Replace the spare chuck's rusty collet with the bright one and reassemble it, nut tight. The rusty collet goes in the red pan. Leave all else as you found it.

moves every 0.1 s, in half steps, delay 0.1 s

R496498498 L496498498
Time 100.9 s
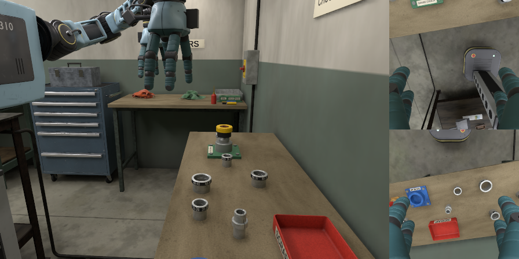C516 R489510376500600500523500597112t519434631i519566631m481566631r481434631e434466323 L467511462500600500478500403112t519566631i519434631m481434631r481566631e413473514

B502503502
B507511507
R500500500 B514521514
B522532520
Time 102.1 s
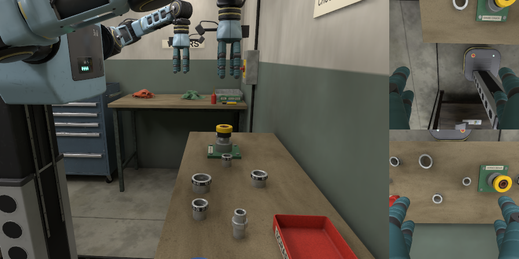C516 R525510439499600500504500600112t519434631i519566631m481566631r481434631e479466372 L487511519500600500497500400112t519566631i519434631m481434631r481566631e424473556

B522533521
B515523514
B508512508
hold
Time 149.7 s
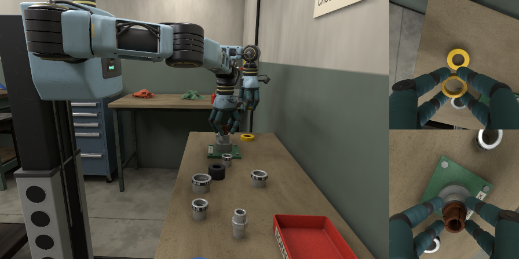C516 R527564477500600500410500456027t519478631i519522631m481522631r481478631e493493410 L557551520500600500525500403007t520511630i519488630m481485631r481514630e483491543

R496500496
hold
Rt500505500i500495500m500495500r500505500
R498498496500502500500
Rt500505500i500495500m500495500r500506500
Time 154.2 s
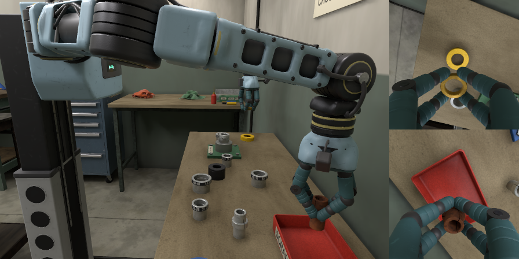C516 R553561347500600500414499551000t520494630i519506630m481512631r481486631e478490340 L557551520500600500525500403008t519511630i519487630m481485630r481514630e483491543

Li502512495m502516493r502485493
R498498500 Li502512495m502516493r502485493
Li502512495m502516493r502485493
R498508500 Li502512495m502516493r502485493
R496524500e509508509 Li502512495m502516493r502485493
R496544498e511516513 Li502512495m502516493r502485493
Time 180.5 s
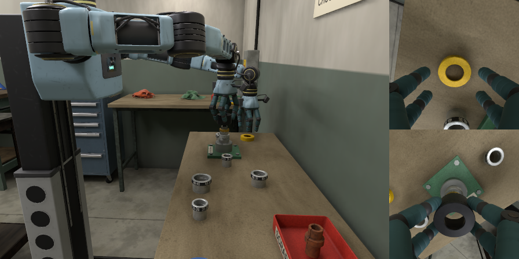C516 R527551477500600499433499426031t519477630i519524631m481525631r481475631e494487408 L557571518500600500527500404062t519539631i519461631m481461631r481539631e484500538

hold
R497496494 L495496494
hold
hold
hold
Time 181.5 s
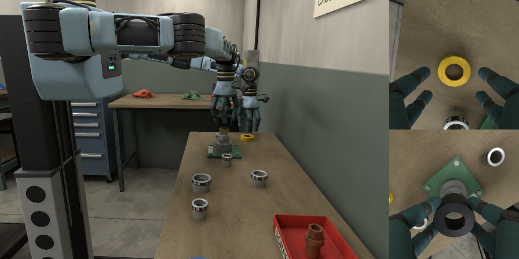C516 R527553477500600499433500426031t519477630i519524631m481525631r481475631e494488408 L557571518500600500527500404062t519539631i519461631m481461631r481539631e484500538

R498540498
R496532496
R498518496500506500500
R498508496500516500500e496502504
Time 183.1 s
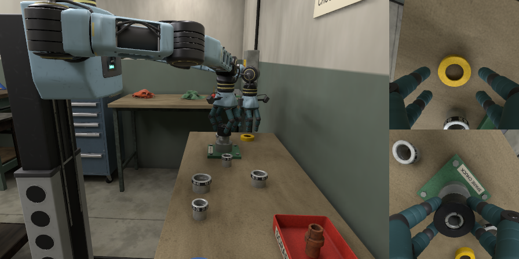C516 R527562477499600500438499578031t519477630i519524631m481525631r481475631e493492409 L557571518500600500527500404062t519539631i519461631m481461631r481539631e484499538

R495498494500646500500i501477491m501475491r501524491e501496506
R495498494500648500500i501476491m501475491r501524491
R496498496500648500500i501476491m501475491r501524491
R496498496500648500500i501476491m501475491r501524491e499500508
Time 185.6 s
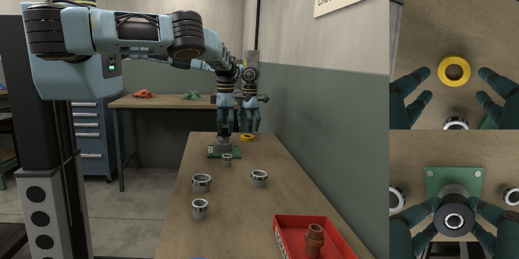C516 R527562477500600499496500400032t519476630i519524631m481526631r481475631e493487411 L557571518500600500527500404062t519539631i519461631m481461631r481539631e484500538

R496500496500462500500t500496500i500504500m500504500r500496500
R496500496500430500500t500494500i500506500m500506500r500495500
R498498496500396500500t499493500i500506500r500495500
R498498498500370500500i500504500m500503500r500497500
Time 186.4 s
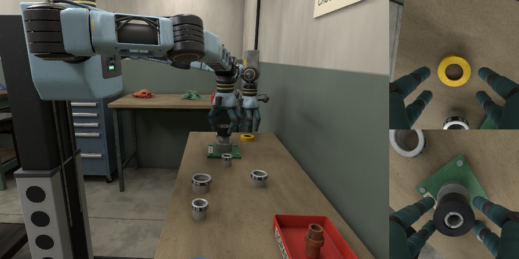C516 R527562477501600500585499447048t519467631i519532631m481532631r481468631e493489410 L557571518500600500527500404062t519539631i519461631m481461631r481539631e484500538

R496498496500348500500
R498498498500348500500
R498500498500348502500
R498498498500350502500e499510506
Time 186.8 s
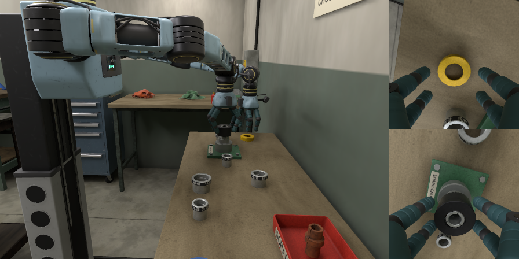C516 R527562477500600501595500531048t519467631i519532631m481532631r481468631e493490409 L557571518500600500527500404062t519539631i519461631m481461631r481539631e484499538

R498500496500350500500
R498498496500350500500
R498498496500350500500e499502508
R498498498500350500500
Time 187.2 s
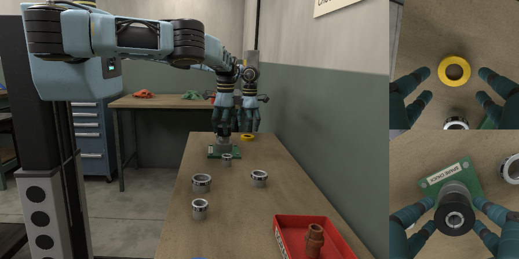C516 R527562477499600501538500593048t519467631i519532631m481532631r481468631e493491409 L557571518500600500527500404062t519539631i519461631m481461631r481539631e484500538

R498498498500348500500
R498498498500348500500
R498500498500348500500e497506508
R498500496500350498500
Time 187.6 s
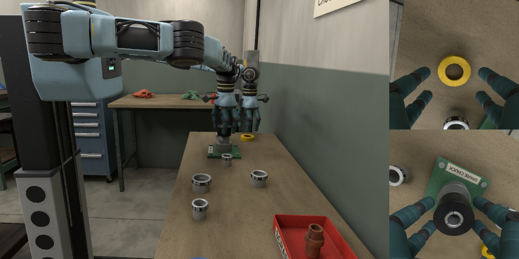C516 R527562477499600500454499589048t519467631i519532631m481532631r481468631e493492410 L557571518500600500527500404062t519539631i519461631m481461631r481539631e484500539

R498498496500350498500
R496498496500350498500e501502506
R498498498498350500500
R498498498498350500500
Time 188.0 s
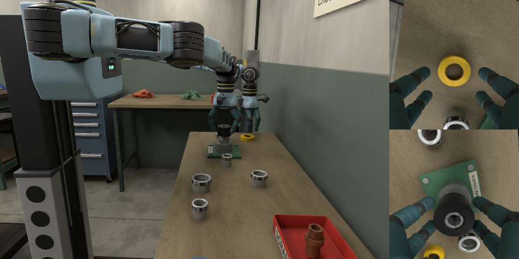C516 R527562477500600500403500523048t519467631i519532631m481532631r481468631e493492409 L557571518500600500527500404062t519539631i519461631m481461631r481539631e484500538

R498498498500348500500e498502502
R496498498500360500500
R498500496500380500500
R498500496500412500500
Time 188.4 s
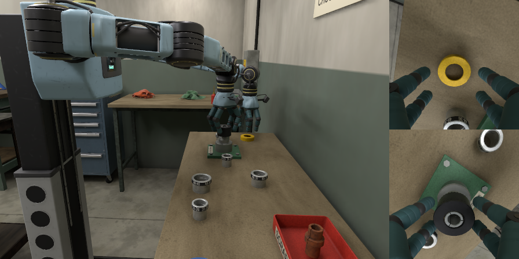C516 R527562477500600499418499443048t519467631i519532631m481532631r481468631e493492410 L557571518500600500527500404062t519539631i519461631m481461631r481539631e484499538

hold
R498498498500478500500
hold
hold
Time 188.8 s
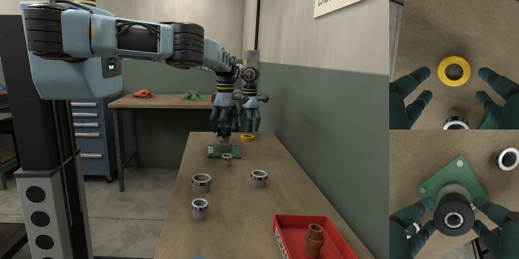C516 R527562477500600499439499421048t519467631i519532631m481532631r481468631e493493410 L557571518500600500527500404062t519539631i519461631m481461631r481539631e484499538

hold
Rt500505500i500495500m500495500r500505500
R496498496502504500500
R498498496502508500500m500495500r500505500
R498498496500516500500t500504500i500495500m500495500r500505500
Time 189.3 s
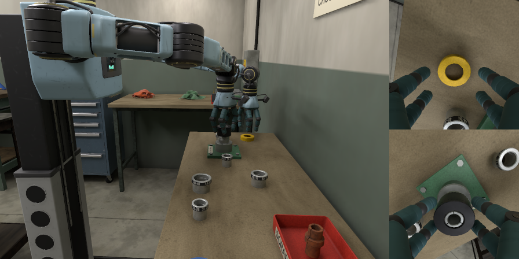C516 R527562477500600499439499421042t519471631i519529631m481529631r481471631e493493410 L557571518500600500527500404062t519539631i519461631m481461631r481539631e484499538

R498500496500538500500t500504500i500495500m500495500r500505500
R498500498500564498500t500501500i500499500m500500501r500500499e496496504
R498500496500598498500t500505499i500492498m500491498r500509498
R498498496500624500500t500511497i500483495m500482494r500519494
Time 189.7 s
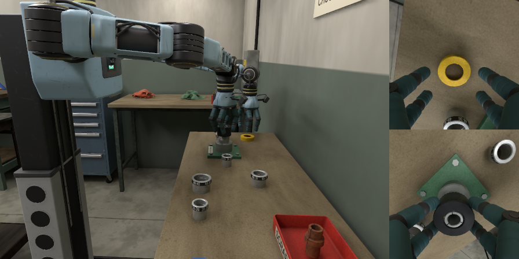C516 R527562477500600499425500434037t519473631i519526631m481526631r481473631e493493410 L557571518500600500527500404062t519539631i519461631m481461631r481539631e484499538

R498498496500640500500t500516495i500476491m500474490r500525491e499500508
R498498498502646500500i500477492
R498498496500648500500m500476491
R498498496502648500500t499513496e501496506
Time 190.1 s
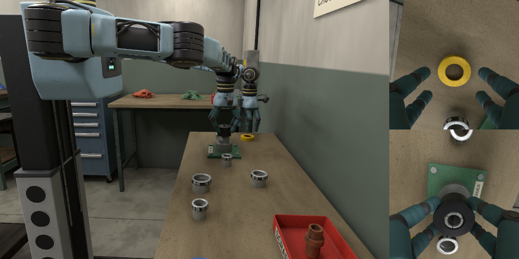C516 R527562477500600499400500502032t519476630i519524630m481524631r481475630e493492410 L557571518500600500527500404062t519539631i519461631m481461631r481539631e484500538

R498498496500650500500
R498498496500650500500
R498498496500650500500
R498498496500648500500e498498502
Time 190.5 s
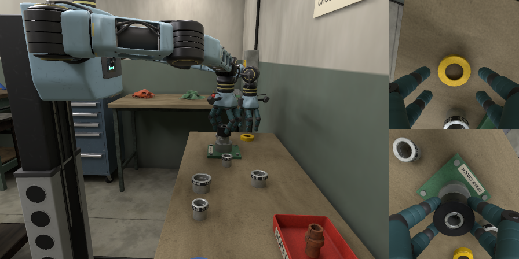C516 R527562477499600500436500577032t519476630i519524630m481525631r481475630e493492410 L557571518500600500527500404062t519539631i519461631m481461631r481539631e484500538

R498498496500648500500
R498498496500648498500
R498498496500650498500e498496500
R496498496502650498500
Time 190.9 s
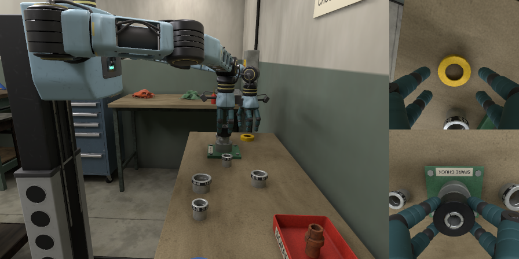C516 R527562477499600500515500599032t519476630i519524630m481525631r481475630e493491410 L557571518500600500527500404062t519539631i519461631m481461631r481539631e484500538

R498498496502650500500
R498498496502650500500e500496504
R498498496500648500500
R496498496500648500500
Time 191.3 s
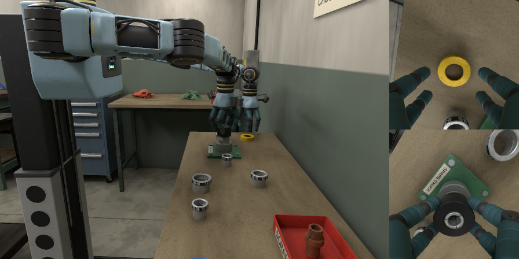C516 R527563477499600501585500553032t519476630i519524630m481525631r481476630e493491409 L557571518500600500527500404062t519539631i519461631m481461631r481539631e484499538

R496496496500648500500e499492506
R496496496500650498500
R496496496500650498500
R496498496500650498500
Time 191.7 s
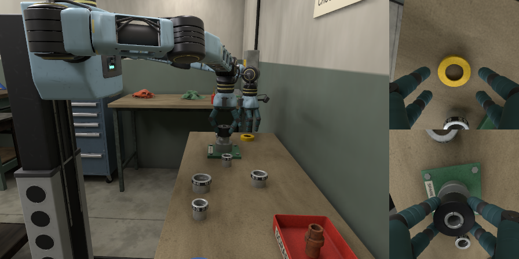C516 R527563477500600500596500471032t519476630i519524630m481525631r481475630e493489410 L557571518500600500527500404062t519539631i519461631m481461631r481539631e484499538

R496498496502650500500e499492506
R496498496502646500500
R496496496500628500500
R496496496500606500500
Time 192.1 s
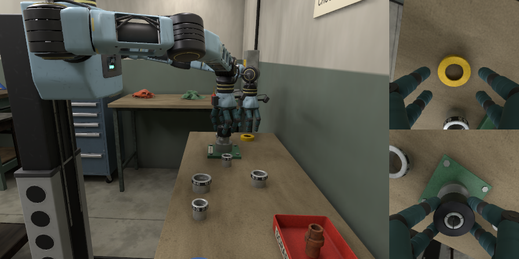C516 R527563477500600500541500409032t519476630i519524630m481524631r481475630e493488410 L557571518500600500527500404062t519539631i519461631m481461631r481539631e484499538

R496496496500568500500
hold
hold
hold
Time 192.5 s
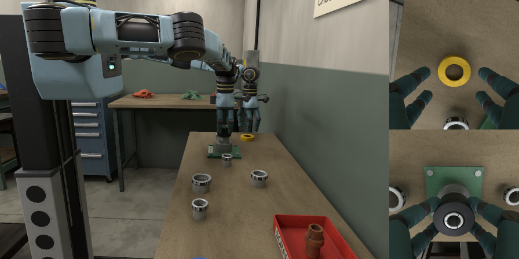C516 R527563477500600500494500400032t519475630i519524630m481524631r481475630e493488410 L557571518500600500527500404062t519539631i519461631m481461631r481539631e484499538

hold
R496496496500498500500t500510497i500483495m500482494r500518495
R496496496500492500500t500503500i500494499m500494499r500506499
R496496496500472500500t500499500i500501500m500501500r500499500
R496498498500448498500t500497500i500503500m500503500r500497500
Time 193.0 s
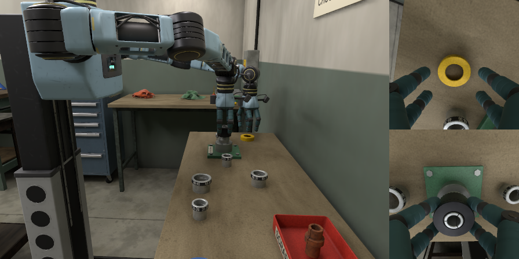C516 R527563477500600500494500400033t519475630i519525631m481525631r481475631e493488410 L557571518500600500527500404062t519539631i519461631m481461631r481539631e484499538

R496498498500412500500t500495500i500505500m500505500r500496500e499504506
R498498498500382500500
R498498498500360500500
R498498498500352500500i500502500m500503500r500498500
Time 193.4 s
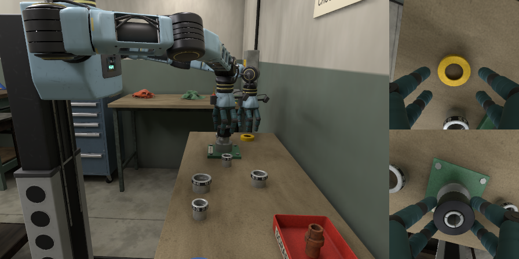C516 R527562477500600500535500406043t519470630i519529631m481529631r481471631e493488410 L557571518500600500527500404062t519539631i519461631m481461631r481539631e484499538

R498500496500348500500i500502500e500508500
R498500496500348500500t499499500r500498500
R498500496500348500500
R498498496500348500500e498504500
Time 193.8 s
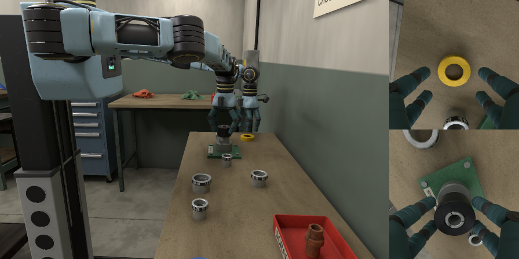C516 R527563477500600500594500466046t519469630i519531631m481531631r481469631e493489410 L557571518500600500527500404062t519539631i519461631m481461631r481539631e484500538

R498498496500348500500
R498498498500348500500i500501500
R498500498500348500500
R498498498500348500500e499508506
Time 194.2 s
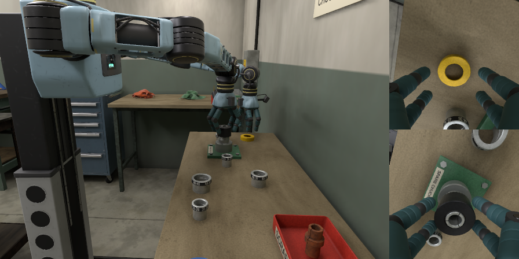C516 R527562477500600501587500550047t518469630i519531631m481532631r481468631e493490409 L557571518500600500527500404062t519539631i519461631m481461631r481539631e484499538

R498498498500348500500
R498498498500348500500
R498498496500348500500e499504506
R498498496500348500500
